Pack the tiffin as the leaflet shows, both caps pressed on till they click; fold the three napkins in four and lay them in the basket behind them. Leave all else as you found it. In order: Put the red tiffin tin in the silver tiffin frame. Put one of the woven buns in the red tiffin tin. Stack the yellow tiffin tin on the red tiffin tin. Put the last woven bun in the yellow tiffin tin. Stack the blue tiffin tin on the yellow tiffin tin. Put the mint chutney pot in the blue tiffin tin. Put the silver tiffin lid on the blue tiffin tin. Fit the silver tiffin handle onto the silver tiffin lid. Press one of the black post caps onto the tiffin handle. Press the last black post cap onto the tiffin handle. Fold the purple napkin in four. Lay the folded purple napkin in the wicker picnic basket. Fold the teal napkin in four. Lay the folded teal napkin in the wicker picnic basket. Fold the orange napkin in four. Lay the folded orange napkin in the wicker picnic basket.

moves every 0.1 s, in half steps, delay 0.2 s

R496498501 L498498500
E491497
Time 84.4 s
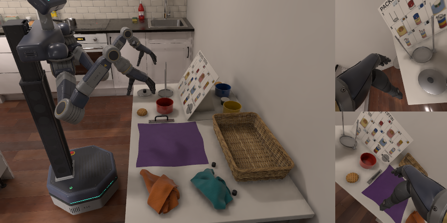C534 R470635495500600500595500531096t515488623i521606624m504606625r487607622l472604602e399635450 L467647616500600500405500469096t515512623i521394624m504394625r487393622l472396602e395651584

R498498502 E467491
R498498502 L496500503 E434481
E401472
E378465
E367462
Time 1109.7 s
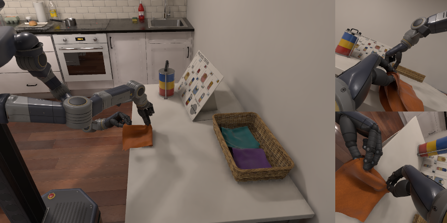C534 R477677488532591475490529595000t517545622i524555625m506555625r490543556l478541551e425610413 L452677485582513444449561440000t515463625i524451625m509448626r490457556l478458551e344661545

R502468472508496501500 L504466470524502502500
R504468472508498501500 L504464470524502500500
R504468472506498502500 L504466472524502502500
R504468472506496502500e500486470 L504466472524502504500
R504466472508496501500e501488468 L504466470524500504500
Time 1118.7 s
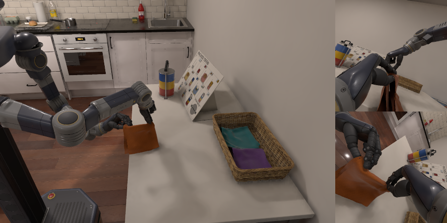C534 R481663472531595497473511596000t517545622i524555625m506555625r490543556l478541551e426611392 L457664467589504454464568437000t515463625i524451625m509448626r490457556l478458551e347670525

R490522523492502497500 L490522521496498498500
R488522523494502498500 L490522521496500498500
R490522523494500498500 L490522521494500498500
R490522525494500498500 L490522521494500498500
R490522525492500497500e497500536 L492524521494500498500
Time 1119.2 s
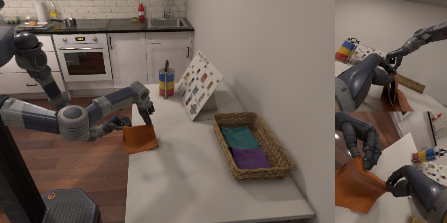C534 R479670480533594490474519595000t517545622i524555625m506555625r490543556l478541551e426612399 L454671474589500454465565433000t515463625i524451625m509448626r490457556l478458551e348669530

R490524523492500497500e497498536 L492524521494498498500
R492522523494502498500e497500538 L490522521496498498500
R490522523494502498500 L490522519496500498500
R490522523494500498500 L490522521494500498500
R490522525492500497500 L490520523494498498500
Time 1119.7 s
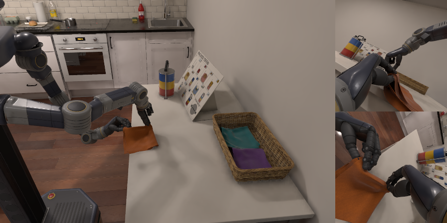C534 R477677487534593484475526593000t517545622i524555625m506555625r490543556l478541551e425612409 L453678480589496455467563429000t515463625i524450625m509448626r490457556l478458551e348668531

R490518525492500497500 L490516523494498498500
R488512521494500498500 L490512519
R491510517496500498500 L493510515496500500500
R493506511 L495506510
R496502506498500500500 L496502504498500500500
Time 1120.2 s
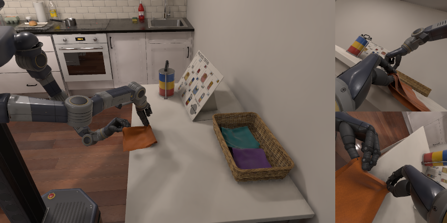C534 R475682493536591478476532591000t517545622i524555625m506555625r490543556l478541551e423613419 L451683486590492456469560426000t515463625i524450625m509448626r490457556l478458551e348668532

L496500502
hold
R498498498
hold
hold
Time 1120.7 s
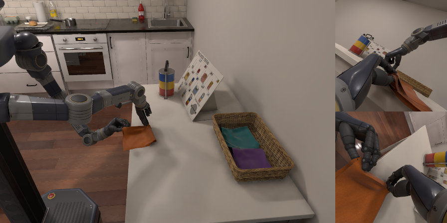C534 R474684495536590476476534591000t517545622i524555625m506555625r490543556l478541551e422613422 L450684488590491456469558425000t515463625i524450625m509448626r490457556l478458551e348668532

hold
L498498496
R498498496
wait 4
L498498498498500498500
L498500500496500498500
L496502500490500497500
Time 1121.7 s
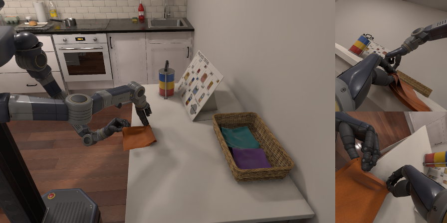C534 R474683495536590476476534591000t517545622i524555625m506555625r490543556l478541551e422613422 L450684488590491456469558425000t515463625i524450625m509448626r490457556l478458551e348668532

L496502502486500495500
L496502502483498493500
L498502502481498492500
L498502502480500494500
L496502502480500494500
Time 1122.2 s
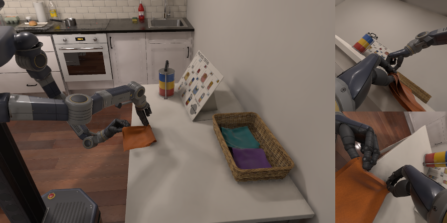C534 R474683495536590476476534591000t517545622i524555625m506555625r490543556l478541551e422613422 L450685488589481459473550418000t515463625i524451625m509448626r490457556l478458551e348669528

L496504504479498492500
L496504504479498492500
L496504502478498494500
L498502502478498494500
L498502502480500494500
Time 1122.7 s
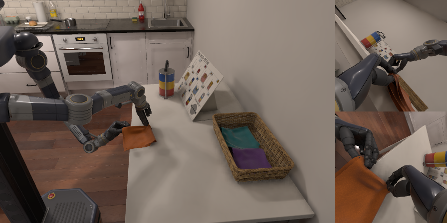C534 R474683495536590476476534591000t517545622i524555625m506555625r490543556l478541551e422613422 L449685490588468464476534409000t515463625i524451625m509448626r490457556l478458551e349671520

L498502502480500494500
L498502504478498494500
L498502502481498492500
L498502502482498495500
L498500502484500495500
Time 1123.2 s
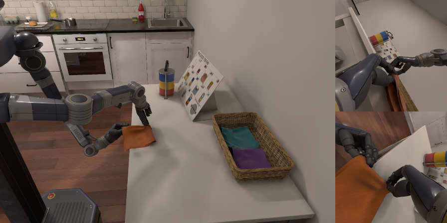C534 R474683495536590476476534591000t517545622i524555625m506555625r490543556l478541551e422613422 L449686491586457473478517404000t514463625i524451625m509448626r490457556l478458551e353671517

L498500502488500497500
L498500500492500497500
hold
hold
hold
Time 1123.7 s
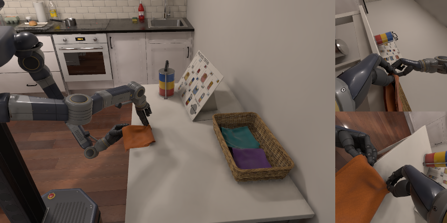C534 R474683495536590476476534591000t517545622i524555625m506555625r490543556l478541551e422613422 L449687491584451478479507402000t514463625i524451625m509448626r490457556l478458551e357671515

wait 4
L498498500
L500498500t502481493i498507497m497508495r500501502l500501501
L500498500t501492497i499499499m497501497r500504504l501503503
Lt501500499i500491501m498496499r500502508l501502507
Lt501501499i500492500m499495499r500501507
Lt501502500i500494500l500500504
L498498500t500504500i500496499m500496500r500500502l500500502
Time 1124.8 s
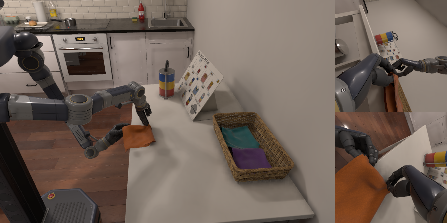C534 R474683495536590476476534591000t517545622i524555625m506555625r490543556l478541551e422613422 L450687492584451478479507402000t514461624i524447625m507446625r490460561l479461555e358671516

L498498502i500498500m500497500
Lt500505500i500497500m500496500r500500501
L498500502i500497500
L496502504t500504500i500496500m500496500
L494502505t500503500
